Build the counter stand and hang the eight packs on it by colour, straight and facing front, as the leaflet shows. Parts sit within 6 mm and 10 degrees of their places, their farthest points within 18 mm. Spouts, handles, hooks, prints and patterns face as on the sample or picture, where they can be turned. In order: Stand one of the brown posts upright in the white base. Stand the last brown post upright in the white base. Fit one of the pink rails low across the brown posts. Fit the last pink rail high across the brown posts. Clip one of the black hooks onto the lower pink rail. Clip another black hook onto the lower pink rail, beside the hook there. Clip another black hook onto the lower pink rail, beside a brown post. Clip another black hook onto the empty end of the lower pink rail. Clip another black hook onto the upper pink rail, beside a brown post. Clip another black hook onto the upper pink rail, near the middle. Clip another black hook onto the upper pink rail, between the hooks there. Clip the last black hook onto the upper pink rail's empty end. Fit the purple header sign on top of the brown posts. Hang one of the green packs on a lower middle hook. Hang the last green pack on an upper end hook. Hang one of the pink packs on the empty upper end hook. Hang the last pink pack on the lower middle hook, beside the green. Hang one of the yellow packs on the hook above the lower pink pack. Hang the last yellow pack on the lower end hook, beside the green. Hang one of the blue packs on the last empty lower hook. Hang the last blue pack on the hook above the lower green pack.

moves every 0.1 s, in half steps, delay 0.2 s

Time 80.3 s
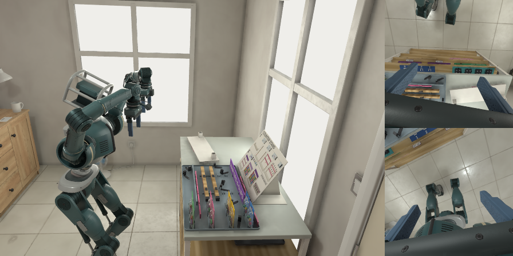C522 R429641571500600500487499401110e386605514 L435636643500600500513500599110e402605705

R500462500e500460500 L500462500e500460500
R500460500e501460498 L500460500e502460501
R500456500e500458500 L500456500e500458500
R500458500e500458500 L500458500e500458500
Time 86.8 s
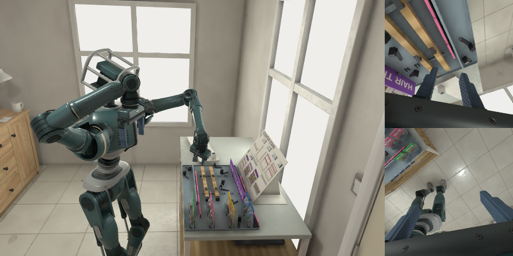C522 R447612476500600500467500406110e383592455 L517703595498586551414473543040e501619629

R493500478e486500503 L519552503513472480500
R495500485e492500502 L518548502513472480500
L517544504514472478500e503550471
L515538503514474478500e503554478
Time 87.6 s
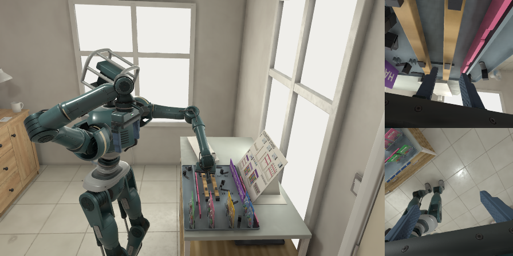C522 R445612470500600500467500406110e380592455 L524722597498575566400496501040e502638617

L502506501502496497500
hold
hold
hold
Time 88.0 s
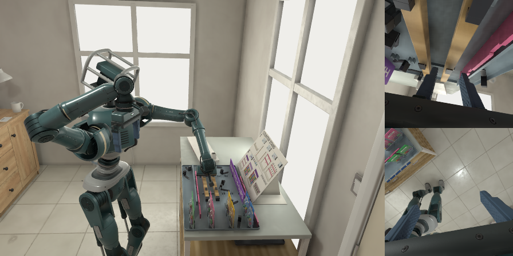C522 R444612470500600500467500406110e380592455 L525724597498573568400501495040e502640615

L499502504
L496508509
L495514516499500502500
L494520520
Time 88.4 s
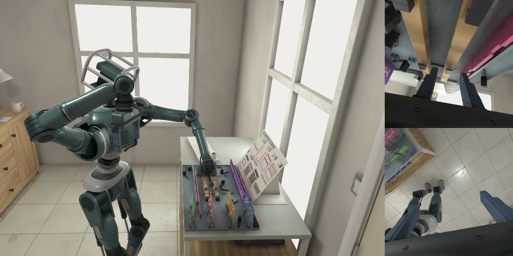C522 R444612470500600500467500406110e380592455 L525725597498573568400501495040e502640616

L497522522499498502500
L497524522e501520517
L499524523e500524522
L498522521e500522519
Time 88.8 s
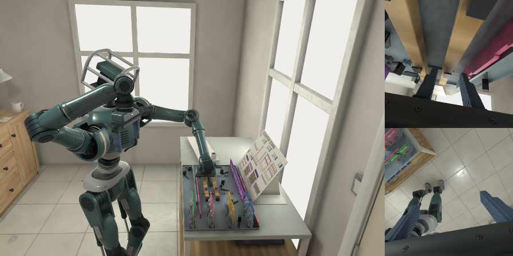C522 R444612470500600500467500406110e380592455 L524729602496574568400500495040e502642619

L500520519
L500518514
L500514512
L500508507
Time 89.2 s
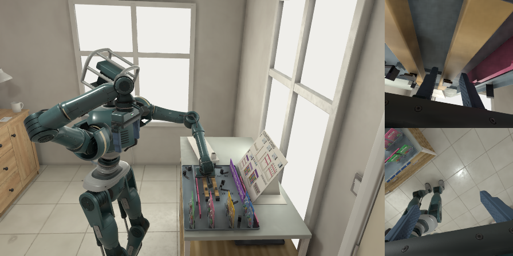C522 R444612470500600500467500406110e380592455 L523733606496574568400500495040e502646623

hold
hold
L500500500500500500460
hold
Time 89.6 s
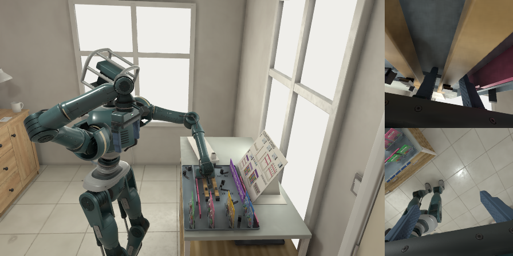C522 R444612470500600500467500406110e380592455 L523735607496574568400500495040e502646623

hold
hold
hold
hold
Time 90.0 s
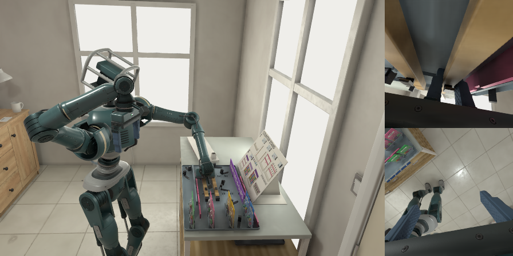C522 R444612470500600500467500406110e380592455 L523735607496574568400500495020e502646623

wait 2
L500492500
L499482502
L501468503499500497500
L501460506499498494500
L501458513499494487500
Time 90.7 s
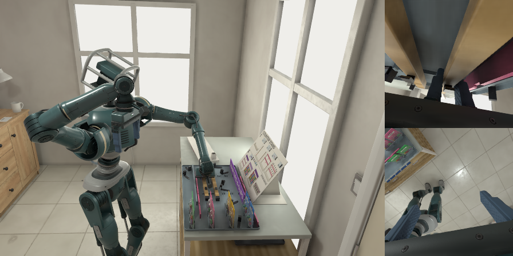C522 R445612470500600500467500406110e380592455 L523732607496574568400500495020e503644625

L500466522496490481500
L500478529493486474500
L500486533494484470500
L501490539492482468500e495492559
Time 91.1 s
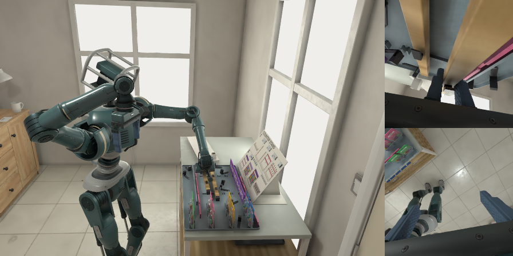C522 R444612470500600500467500406110e380592455 L523725611502575566401511489020e503637632

L502490544490482467500e489498572
L500488550490482467500
L500486555490482467500
L500486558489482469500e473500585
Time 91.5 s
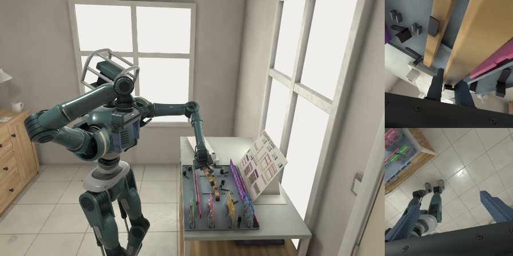C522 R445612470500600500467500406110e380592455 L523722619512578561409533476020e501635646

L499486559486482470500e464508591
L499486567485482468500e458500585
L499484567485482468500e453496582
L498484568484482470500e442506589
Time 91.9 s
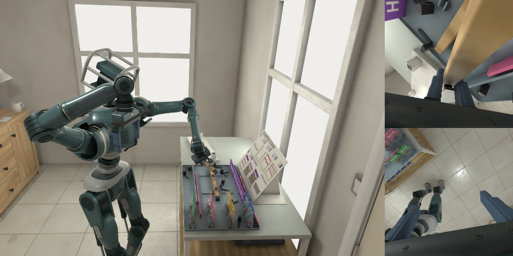C522 R445612470500600500467500406110e380592455 L523719632522580556423549460020e494635664

L499482571484482470500e431510591
L498482575483482472500
L500480577483482472500
L499480578482482474500
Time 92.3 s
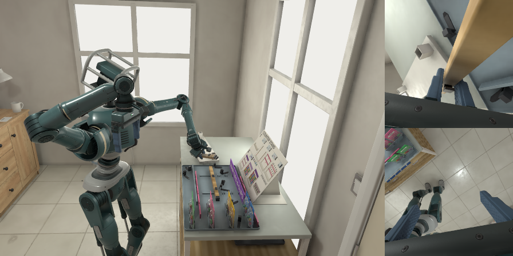C522 R444612470500600500467500406110e380592455 L523716647533580550441559444020e479636683

L499480578480482472500
L499478581480482472500
L500478584479482474500
L501478587476482475500
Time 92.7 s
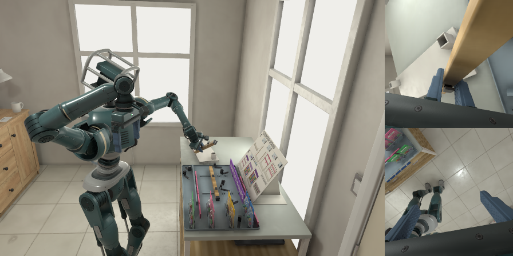C522 R445612470500600500467500406110e380592455 L523712663543579543462559429020e458638698

L500478588476482475500
L500476588476484475500
L498476590475484476500
L499476593475484476500e408518502
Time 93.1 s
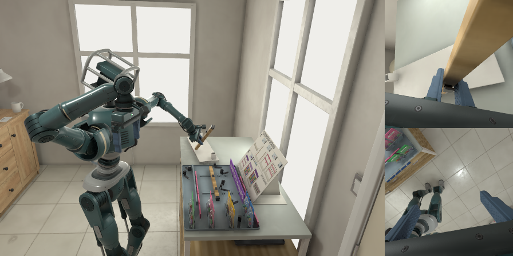C522 R444612470500600500467500406110e380592455 L523707681552577536482551416020e434641704

L499476593474482478500e421522496
L498474597473482480500
L498474597473484480500
L497476599473486480500
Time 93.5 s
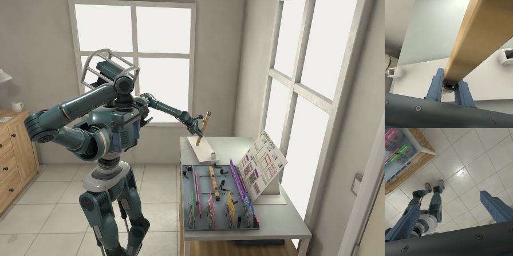C522 R444612470500600500467500406110e380592455 L523702701561574528501535406020e417644704

L497474599472486481500e476498496
L497476592473486482500e485502497
L497478577477488485500e494506498
L499484557483492489500
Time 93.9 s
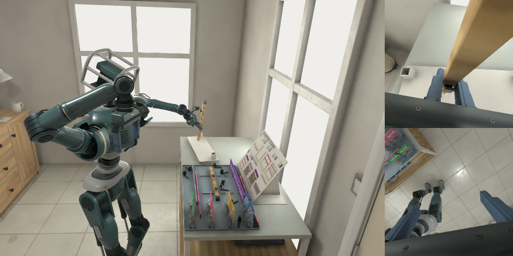C522 R444612470500600500467500406110e380592455 L522697722568570520515513402020e411644703

L500490533490496493500
L500496514
L501498503500498500500
hold
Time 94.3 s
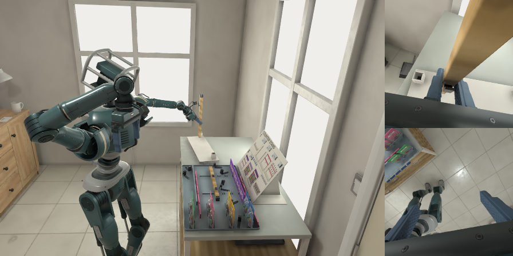C522 R444612470500600500467500406110e380592455 L522694733572567516521501402020e411645703

L499500497500500500500
hold
L500500500
hold
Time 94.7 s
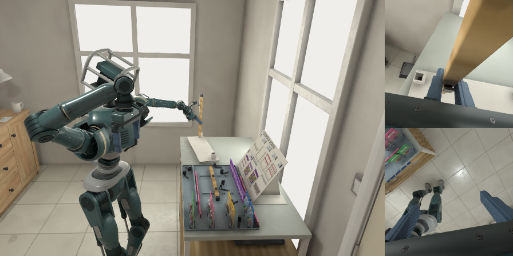C522 R445612470500600500467500406110e380592455 L522694733572567517521502402020e411645703

L502498508
L501498520
L504494538
L505492554
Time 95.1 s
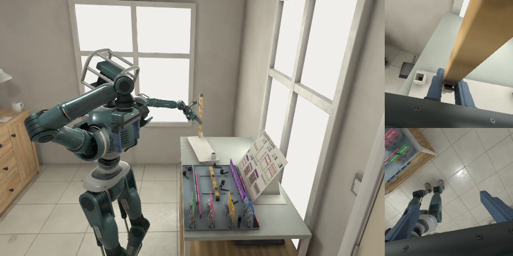C522 R444612470500600500467500406110e380592455 L522694735572567517521501402020e412645703

L510492562498498499500
L510494562e537516503
L506498552
L504504541
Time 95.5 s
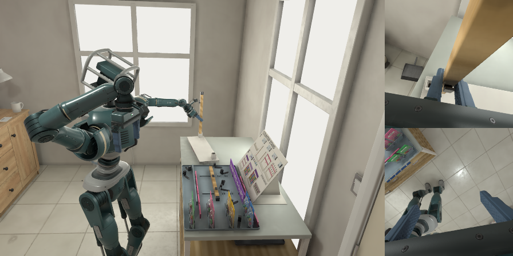C522 R444612470500600500467500406110e380592455 L524692747572567516522500402020e418647703

L504510524
L502516511
L501522503
L500524500
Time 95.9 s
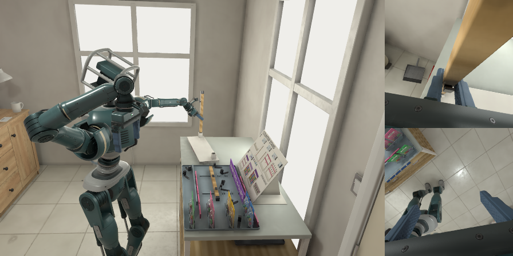C522 R445612470500600500467500406110e380592455 L525695753572567517522501402020e422648703

L500526500
L500532500
L500540500
L500546500
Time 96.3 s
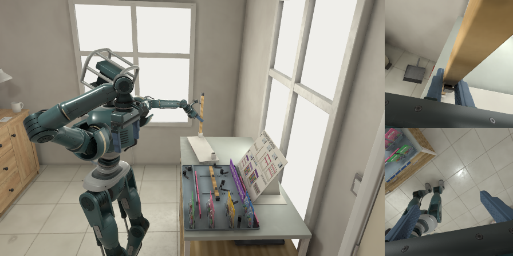C522 R444613469500600500467500406110e380592455 L525698753573567517522501402020e423650703

L500546500
L500544500
L500538500
L500532500
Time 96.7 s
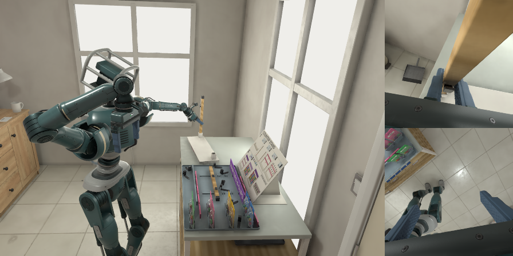C522 R444613470500600500467500406110e380592455 L525705753573566517522501402020e424652703

hold
L497524501
L497516501e498506499
L497508501e498504499
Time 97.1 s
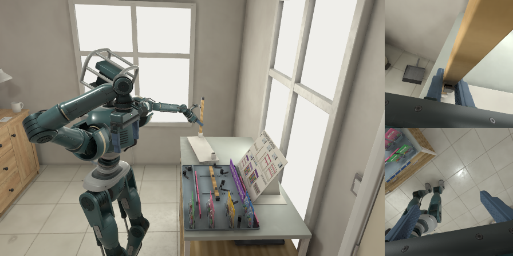C522 R444613469500600500467500406110e380592455 L525706753573566518522501403020e425653703

L498502499
L498498499
hold
hold
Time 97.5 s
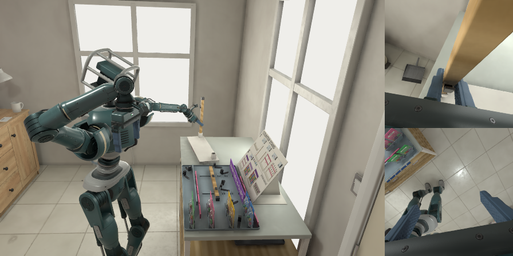C522 R445612470500600500467500406110e380592455 L525706753572567517522501402020e424653703

R498500499 L497498498
L494498498500500500500
hold
hold
L501498498
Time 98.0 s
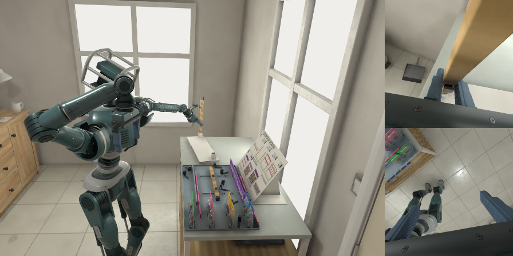C522 R444612470500600500467500406110e380592455 L524706753572567517522501402020e423653703

L503498499
hold
hold
L498498499
L494498498
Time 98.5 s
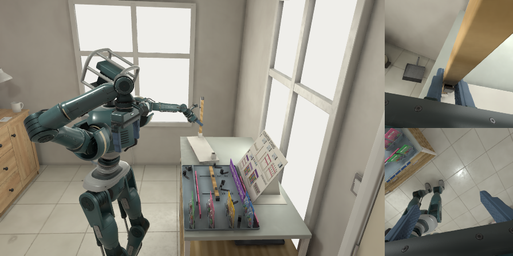C522 R444612470500600500467500406110e380592455 L524706753572567517522501402020e424652703

hold
hold
L498500499
L500500500
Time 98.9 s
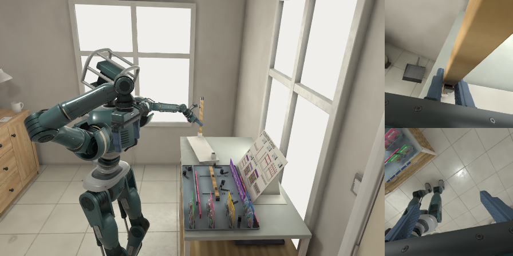C522 R444612470500600500467500406110e380592455 L524706753572567517522501402020e423653703

hold
hold
L502500501499500502516
hold
L501500498500500500500
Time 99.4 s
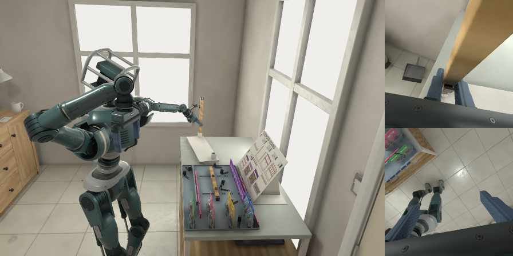C522 R444612470500600500467500406110e380592455 L524706753572567517522501402022e424653703

hold
L498500499
L496496499
L491492499
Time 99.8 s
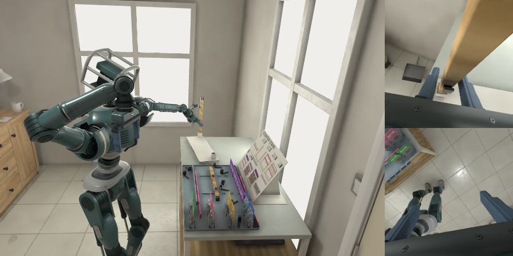C522 R444612470500600500467500406110e380592455 L524706753572567517522501402036e423652703

L481484497
L471476493500500500504
L458470491
L448468488499500502500
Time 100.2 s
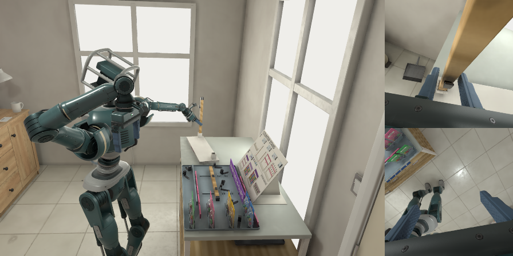C522 R444612470500600500467500406110e380592455 L520703752572567517522501403040e419651703

L446472488e442494490
L453478488e450502489
L465486491e463502490
L477494495e476498494
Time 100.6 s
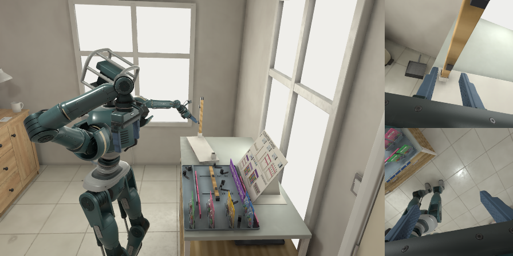C522 R444612470500600500467500406110e380592455 L509696750572568517523501403040e407649701

L489498498
hold
hold
hold
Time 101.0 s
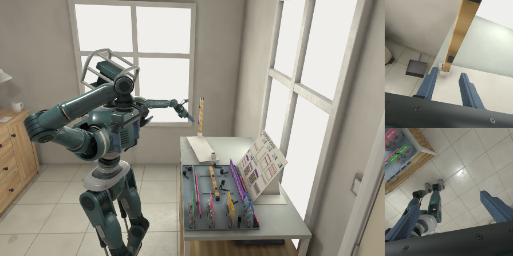C522 R444612470500600500467500406110e380592455 L506695749572568517522501403040e404649700

B503498505
B511494518
B523488536
L502500497 B534483551
B540480560
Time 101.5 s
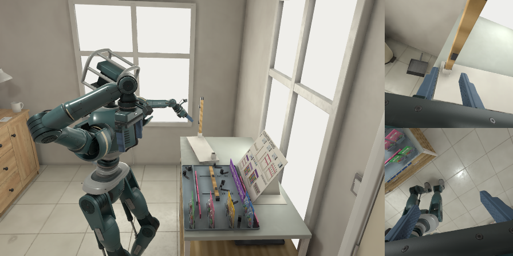C522 R453612469500600499472500404110e390592451 L500696751571567521527501404040e401649697

B540480560
B534483552
B525488539
B513494520
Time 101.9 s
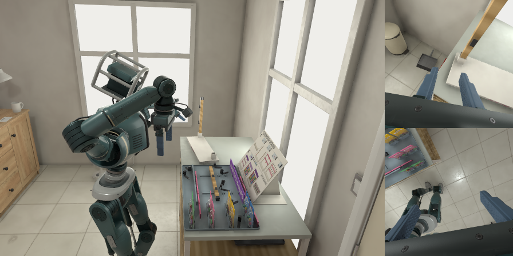C522 R484613467500600500489500401110e424592439 L483695753566568532543501410040e394649684

hold
hold
hold
hold
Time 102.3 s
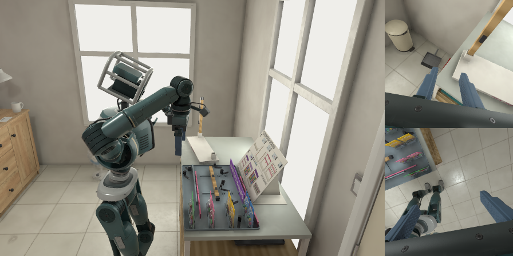C522 R490612468500600500492500400110e432592438 L479696754565567535546501411040e392649681

hold
hold
hold
L504502491503502502504
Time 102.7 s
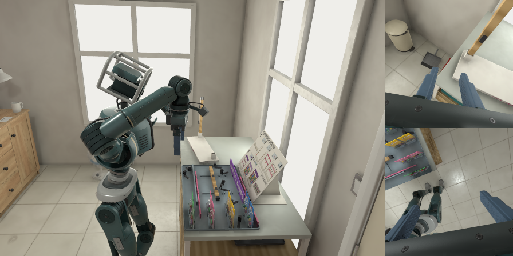C522 R490612468500600500492500400110e431592438 L479696754565568535546501411040e392649681

L509504475507504504500
L515508455512508510500
L525512437516510515496e486468496
L534516419520514520500e493464500
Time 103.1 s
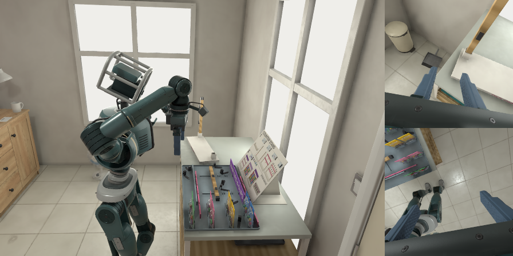C522 R490612468500600500492500400110e432592438 L481696749564568536543507410044e391646680

L537518407523516523500e501476503
L538520403525518524500e507494504
L536518404523518523500e508506505
L538516405522518524500e523514513
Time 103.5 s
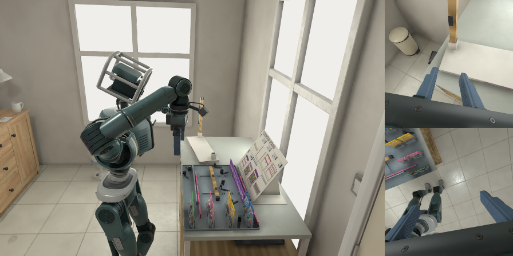C522 R490612468500600500492500400110e432592438 L488700730557572541530528409040e390641681

L537516407522518524500
L537516407522518524500
L536516409521518526500
L536518409520518528500
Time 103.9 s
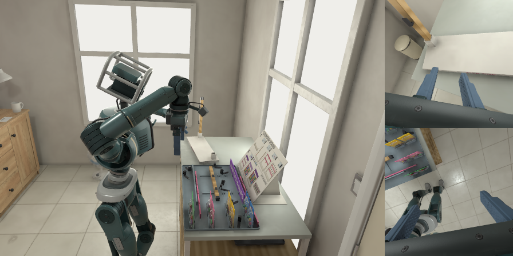C522 R490612468500600500492500400110e432592438 L496704709550574546511547412040e397643684

L537518407520520528500e597490535
L534518408518520526500e608494528
L534516408517520528500
L535516410517520528500
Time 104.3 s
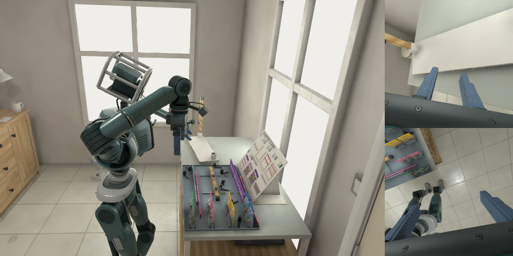C522 R490612468500600500492500400110e432592438 L504707690542576550489559420040e416641691

L535518410517520528500
L534516412516518530500
L533516409515520532500
L534516412514520530500
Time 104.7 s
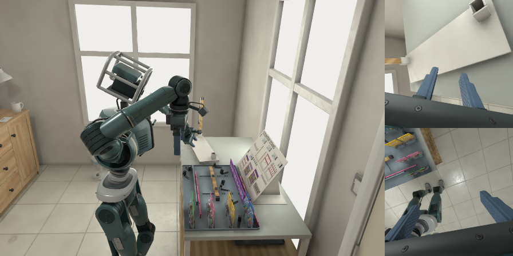C522 R490612468500600500492500400110e432592438 L511711671534577555465564432040e447638692

L533516414512520529500
L533514414512520529500
L533514414512520529500
L532514415511520531500
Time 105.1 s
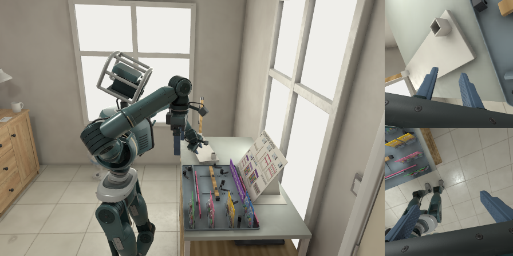C522 R490612468500600500492500400110e432592438 L518714653525577558442560445040e475637680

L530514417511520531500
L531514420509520530500e575504415
L530514422508520532500e564500417
L529512423508520532500
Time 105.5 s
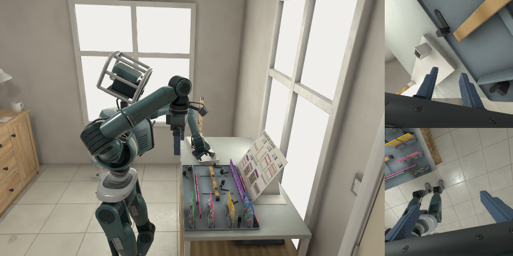C522 R490612468500600500492500400110e432592438 L525717635516577562422549460040e493639663

L527512422506520530500
L527512427505520532500
L526512431505520532500
L524512434504520531500
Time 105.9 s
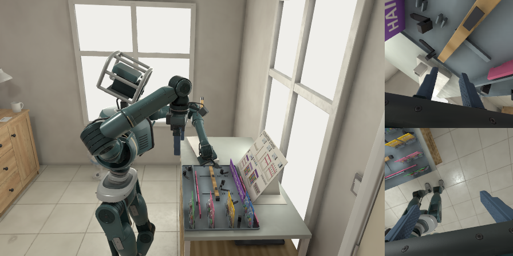C522 R490612468500600500492500400110e432592438 L531720619507576565408530475040e504641645

L522510438504520531500
L519508446503518528500
L515508455502516525500
L513506470501512517500
